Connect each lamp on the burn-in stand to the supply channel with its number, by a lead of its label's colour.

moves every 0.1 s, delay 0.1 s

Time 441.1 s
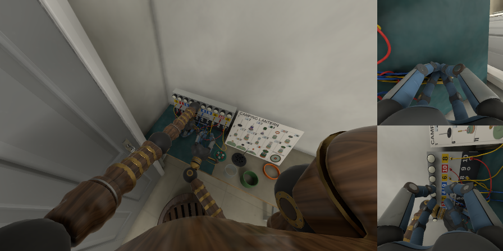C554 R534681360543500590436571530035t500473679i528500679m500528679r472500679e562666211 L490729390471593476493473404004t500511680i512501681m498487681r489499680e468630318 E490554

Lt500508500i507498499m503495499r492499499
Lt500507500i506498499m502495499
Lt500503500i505499500
Lm501496501r499500500
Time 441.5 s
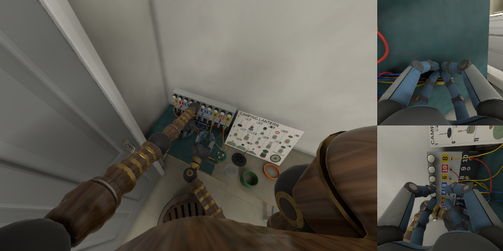C554 R534681360543500590436571530035t500473679i528500679m500528679r472500679e562666211 L490729390471593476493473404015t500519679i518499679m500484678r482499679e467631318 E490554

Li501500500r500501500
Lt500496500i496500500m501501502r505501500
Lm500502501
Lt500495500i495501500m500503501r506501500
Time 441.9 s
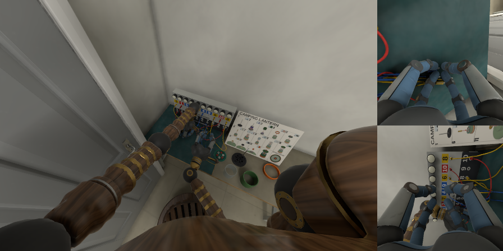C554 R534681360543500590436571530035t500473679i528500679m500528679r472500679e562666211 L490729390471593476493473404013t500517679i519499679m500484678r483499679e467631318 E490554

Lt500495500i494500499m500505500r506501499
Lt500495500i494500499r506500499
L499500498t500495500i493499499m501506500r506500500
Lt500494499i493499499m501507499r506500499
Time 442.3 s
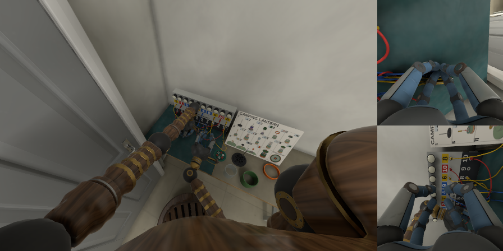C554 R534681360543500590436571530035t500473679i528500679m500528679r472500679e562666211 L490729390471593476493473404005t500512680i515501680m499487680r488500680e467631318 E490554

Lt500494499i492499499m501507499
Lt500496498i495499497m501505497r506500497
Lt500493496i490499495m501510495r511500495
hold
Lt500493497
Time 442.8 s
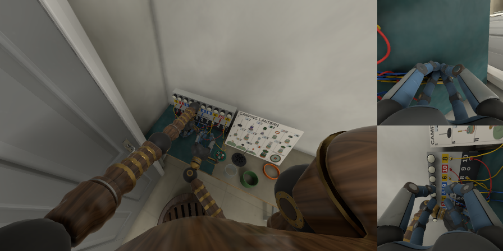C554 R534681360543500590436571530035t500473679i528500679m500528679r472500679e562666211 L490729390471593476493473404003t500510680i514502681m499488681r489500681e467631318 E490554

Lt500494497m502509495r510501495
L499499498i491498495
hold
hold
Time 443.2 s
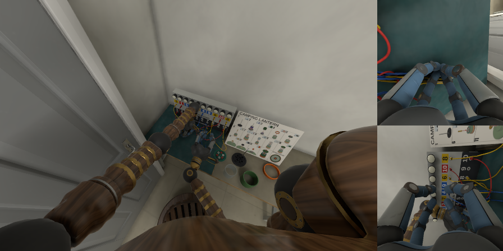C554 R534681360543500590436571530035t500473679i528500679m500528679r472500679e562666211 L490728390471593476493473404003t500510680i513502681m499488681r489500681e467630318 E490554

hold
L499499498t500495496r509500495
Lm502509495
hold
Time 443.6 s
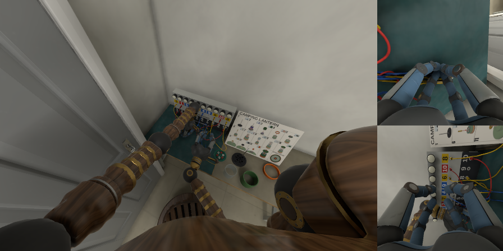C554 R534681360543500590436571530035t500473679i528500679m500528679r472500679e562666211 L490728390471593476493473404003t500511680i513502681m499488681r489500681e468630318 E490554

hold
Li492498496m502508496r508500496
Lt500499498i496498496m502504496r503500497
Lt500506499i502498498m502497498r495500498
Lt500510499i506498498m502492498r490499498
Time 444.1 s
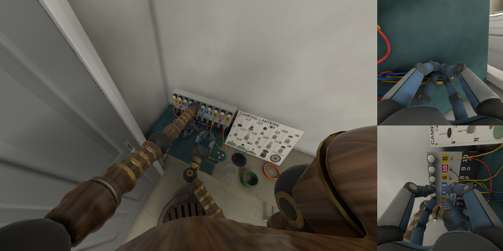C554 R534681360543500590436571530035t500473679i528500679m500528679r472500679e562666211 L490728390471593476493473404004t500511679i514502680m500487681r489500681e468630318 E490554

Lt500509500i506498499m502492499r490499499
Lt500505500r493500500
Lm500496501r497501501
L499499499t500499500r500501500
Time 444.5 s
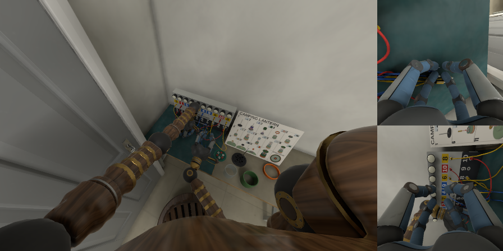C554 R534681360543500590436571530035t500473679i528500679m500528679r472500679e562666211 L490728390471593476493473404020t500521678i519500678m501481678r480499678e468630318 E490554

L499498499i499500500m499498501r501500500
L499495498i499500500r501500500
L498492497501499500500m499499501
L498488497502494501500t500499500m499501500r501500500
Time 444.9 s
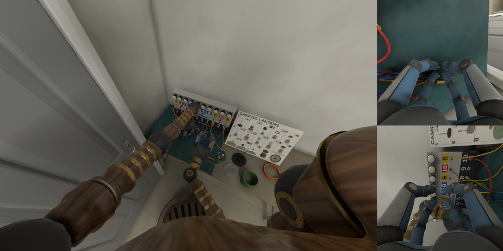C554 R534681360543500590436571530035t500473679i528500679m500528679r472500679e562666211 L490728390471593476493473404021t500520678i520500679m500479679r480500679e467631317 E490554

L498487497503490501500m500502500
L499488497505486502500
L499491496506483503500
L499492496505483503500
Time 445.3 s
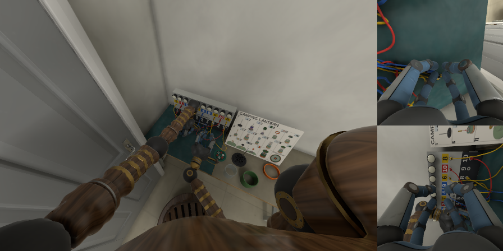C554 R534681360543500590436571530035t500473679i528500679m500528679r472500679e562666211 L490723390472593477507478403019t500519678i519500679m500480679r480500679e463636315 E490554

L499492497505483503500
L499492497506483503500
L500492497506483503500
L499492497506483503500
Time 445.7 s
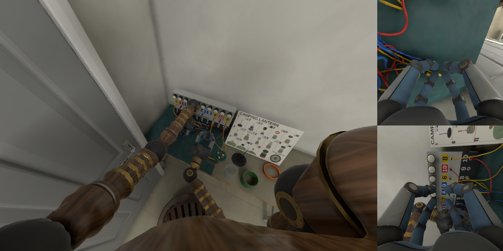C554 R534681360543500590436571530035t500473679i528500679m500528679r472500679e562666211 L490720389474594478534488407019t500519678i519500679m500481679r480500679e462640311 E490554

L499493496505483503500
L499493497505483503500
L500493498506483503500
L499496498506483503500
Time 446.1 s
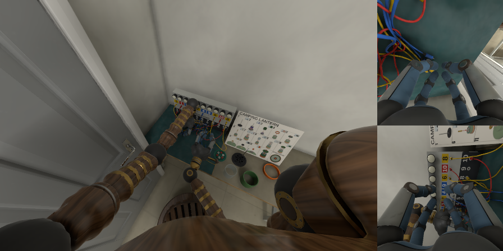C554 R534681360543500590436571530035t500473679i528500679m500528679r472500679e562666211 L490717388475595480558497418019t500519678i519500679m500481679r480500679e461642309 E490554

L499499498506484503500
L499500499506484503500
L500501498506483503500
L500501498506483503500
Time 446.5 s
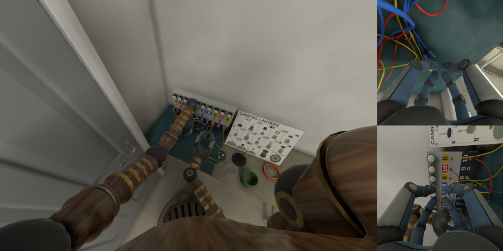C554 R534681360543500590436571530035t500473679i528500679m500528679r472500679e562666211 L490716388476595482577507436019t500519678i519500679m500481679r480500679e461645307 E490554

L500500498506483502500
L499500499506483502500
L499500499506483503500
L500500499506483503500
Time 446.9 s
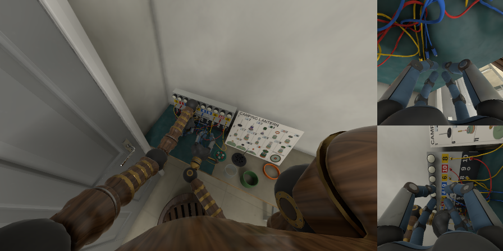C554 R534681360543500590436571530035t500473679i528500679m500528679r472500679e562666211 L490717388477596484590515460019t500519678i519500679m500481679r480500679e462646304 E490554

L500501499506484503500
L499501499504487502500
L499500498503491501500
L499499499502496501500
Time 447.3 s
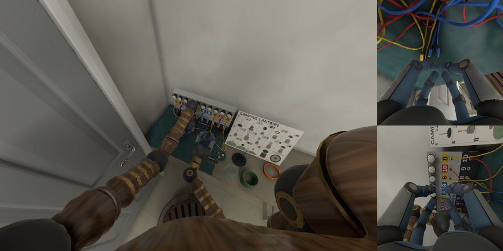C554 R534681360543500590436571530035t500473679i528500679m500528679r472500679e562666211 L490717388476596486596522484019t500519678i519500679m500481679r480500679e463647303 E490554

hold
hold
L500499499500500500500
L499500498
L498505498499500500500
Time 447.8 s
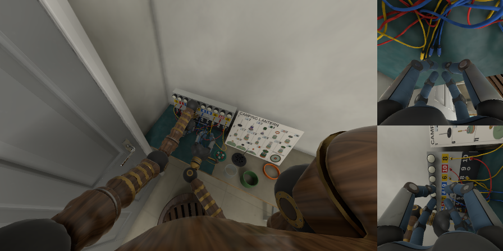C554 R534681360543500590436571530035t500473679i528500679m500528679r472500679e562666211 L490717388476596487597523488019t500519678i519500679m500481679r480500679e464648302 E490554

L498511498497500500500
L498516499495500501500
L499520501495501501500
L501517504
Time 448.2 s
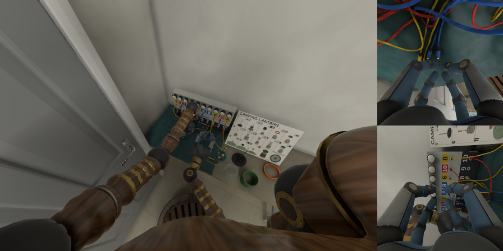C554 R534681360543500590436571530035t500473679i528500679m500528679r472500679e562666211 L489723388475595481596523487019t500519678i519500679m500481679r480500679e465645305 E490554

L502513505
L501508503500500499500
L499505500
hold
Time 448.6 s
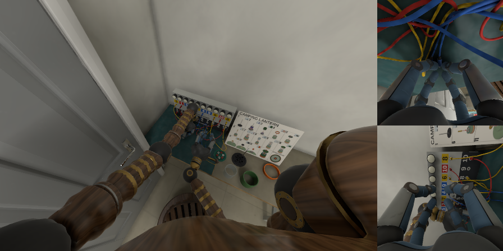C554 R534681360543500590436571530035t500473679i528500679m500528679r472500679e562666211 L490729389475595479596523486019t500519678i519500678m500481679r480500679e467639310 E490554

hold
hold
Lt500498500i499500501m500503500r503500500
Lt500496500i497500501m500505500r505500500
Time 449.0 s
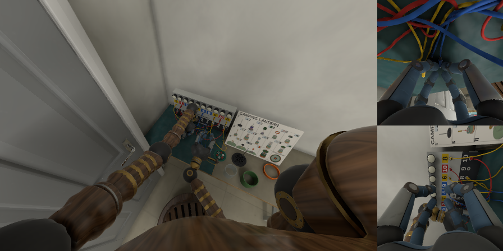C554 R534681360543500590436571530035t500473679i528500679m500528679r472500679e562666211 L490729390475595480596522486019t500519678i518500678m500481679r481500679e467639310 E490554

Li497500501m500505500r505500500
Lt500495500i495501500m500506500r505500500
Lt500495500i494501500m500506500r505500500
Lt500495500i493501499m500506500r506500500
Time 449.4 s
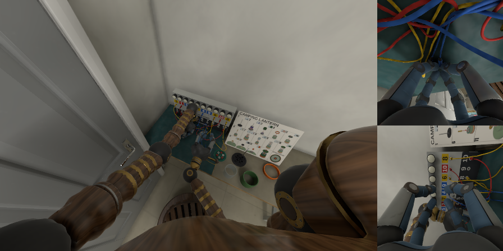C554 R534681360543500590436571530035t500473679i528500679m500528679r472500679e562666211 L490729390475595480596522486009t500515679i516499680m500487680r486500679e467639310 E490554

Lt500494499i492502498m500507499r506500499
Lt500493499i490502498r507500499
Lt500492498
Lt500485491i476502486m499522487r521500487
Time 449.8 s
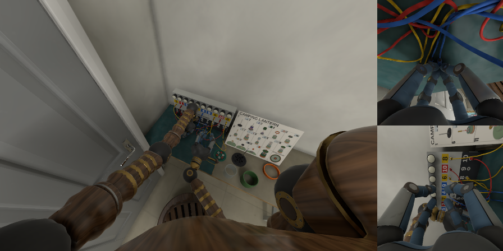C554 R534681360543500590436571530035t500473679i528500679m500528679r472500679e562666211 L490729390475595480596522486004t500513681i515497683m501489681r489500681e467639310 E490554

Lt500472481i458503469m499539471r539500471
Lt500464473i448503455m499549457r549500457
Lt500466474m500553460
hold
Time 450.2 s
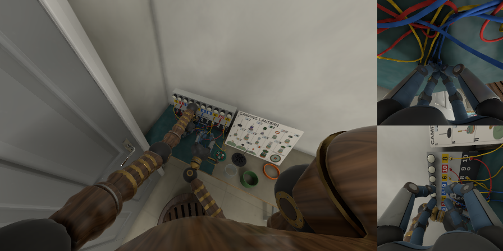C554 R534681360543500590436571530035t500473679i528500679m500528679r472500679e562666211 L490729390475595480596522486000t500510679i512497681m500492680r491501680e467639310 E490554

Lm500552459r548499458
Lm500551457
hold
L499501498
L499497498
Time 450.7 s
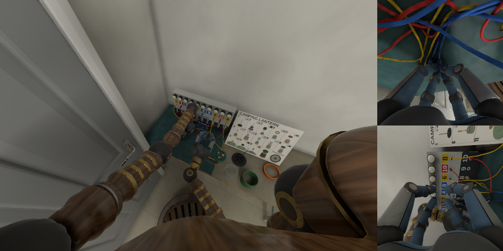C554 R534681360543500590436571530035t500473679i528500679m500528679r472500679e562666211 L490729390475595480596522486000t500510680i512498681m500494682r490502681e467639310 E490554

L498493498
L499489498t500468477i452502460m500548461r547498461
L499489498t500473482i459502469m500541470r540498470
Lt500478486i467502477m500532478r533498478
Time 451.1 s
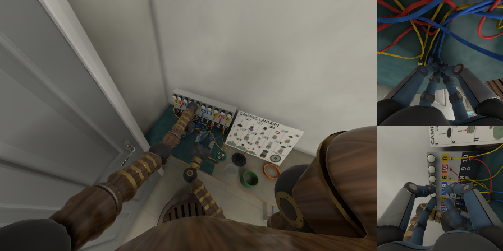C554 R534681360543500590436571530035t500473679i528500679m500528679r472500679e562666211 L490726389475595480596522486000t500511680i512498681m500494682r490502681e467640309 E490554

Lt500481489i472502482m500527483r528498482
hold
hold
L500498499
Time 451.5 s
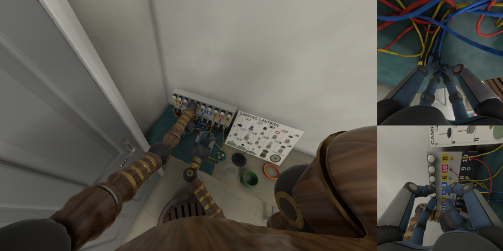C554 R534681360543500590436571530035t500473679i528500679m500528679r472500679e562666211 L490725389475595480596522486000t500511681i512498682m499494682r489502681e467641309 E490554

hold
hold
hold
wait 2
L499496498501500500500
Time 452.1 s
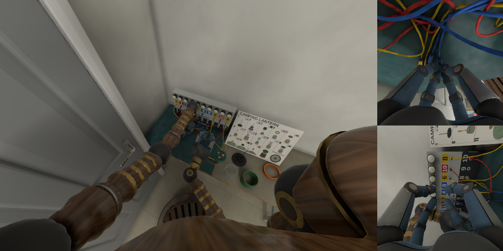C554 R534681360543500590436571530035t500473679i528500679m500528679r472500679e562666211 L490725389475595480596522486000t500511681i512498682m499494682r489502681e467641309 E490554

L499492497502500499500
L498488495504501499500
L498485493505503499500
L499483493505506498500t500479487i469502480m501530481r531498480
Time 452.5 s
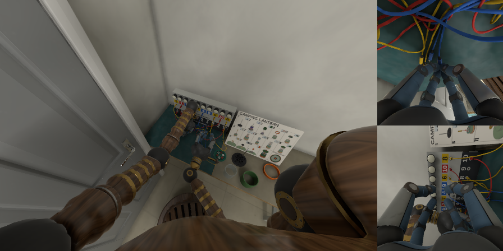C554 R534681360543500590436571530035t500473679i528500679m500528679r472500679e562666211 L490721388476596484597522486000t500511681i512498682m499494682r489502681e465645305 E490554

L500483494505509499500t500476484i464502475m501535476r535498475
L501486495504512501500t500473482i460502471m501539472r539498471
L502490496503515501500t500470479i457502466m500543467r543498466
L503491498503517501500t500471480i458502467m501542468r542498467e492507492
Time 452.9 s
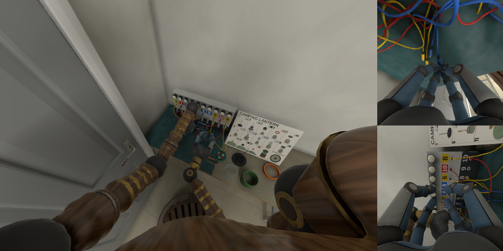C554 R534681360543500590436571530035t500473679i528500679m500528679r472500679e562666211 L490714387475597495593522472000t500511680i512498682m499494682r490502681e461652298 E490554

L503491498504517502500t500470479i457502466m501543467r543498466e492507492
L503491498504517502500t500468476i453502461m501547462r546498461e493508491
L503492497504517502500t500465473i450502456m501551456r550498456
L503492498504517502500
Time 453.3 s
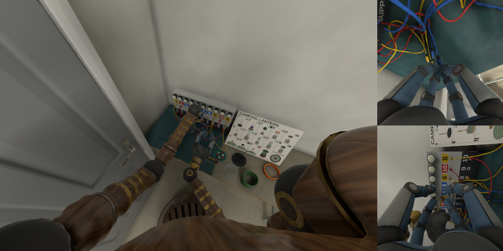C554 R534681360543500590436571530035t500473679i528500679m500528679r472500679e562666211 L492711387473596508582527450000t500511680i512497681m499494682r490502681e458656293 E490554

L502492498504518502500
L503491498504518502500
L503492498503517501500
L502491499503517501500t500468477i454503461m501547462r546498461
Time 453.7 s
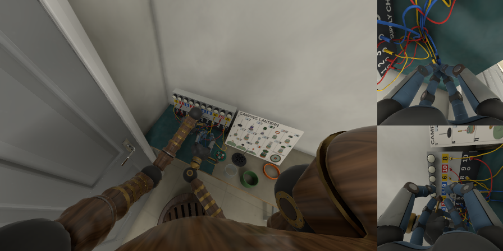C554 R534681360543500590436571530035t500473679i528500679m500528679r472500679e562666211 L493707387475595521565532431000t500510680i512497681m499494682r490502681e455660288 E490554

L502492498504517502500t500465474i450503456m501551456r549498456
L503491498504517502500t500468477i454503461m501547462r546498461
L503492497504518501500t500469477i454503462m501546463r545498462
L502492498504518501500t500474482i461503471m501539472r539498471
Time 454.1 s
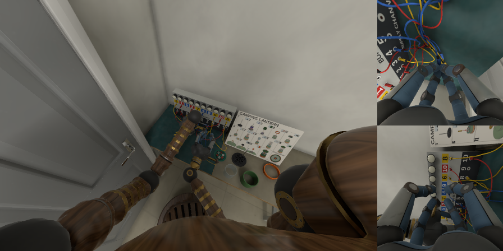C554 R534681360543500590436571530035t500473679i528500679m500528679r472500679e562666211 L495704387479593532544538418000t500510680i512497681m499494682r490502681e452663283 E490554

L501492499504517500500t500475483i462503472m501538473r538498472
L503492499504517498500t500474483i461503471m501539472r539498471
Rr498505501 L502493499503518496500t500471480i457502466m501543467r543498466
Rr499506501 L501493500503518495500t500468476i453502461m501547461r546498461
